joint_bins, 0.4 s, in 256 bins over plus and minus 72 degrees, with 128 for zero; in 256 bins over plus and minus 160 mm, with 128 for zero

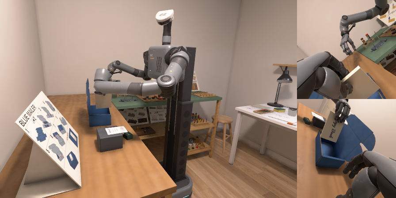R joints -25 44 25 132 83 -72 -35, 405 -346 173, 11 13 -98, 70 69 18, 50, tips 17 14 123, 27 80 125, 6 80 124, -13 40 67. L joints 43 44 -47 84 -61 64 103, 500 -7 209, -7 -41 -91, 14 90 -42, 2, tips 17 -40 122, 25 -59 124, 6 -59 123, -14 -57 120. Torso joints 748. Base. Camera 728 1056 452, -45 -86 -25, -89 45 4

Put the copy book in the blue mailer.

128 128 128 128 128 128 128 132 128 128 128 128 128 128 128 128 128 128 128 128 138 114 122 114 126 125 129 0 128 128 128 128 128 128 128 128 128 128 128 128 128 128 128 128
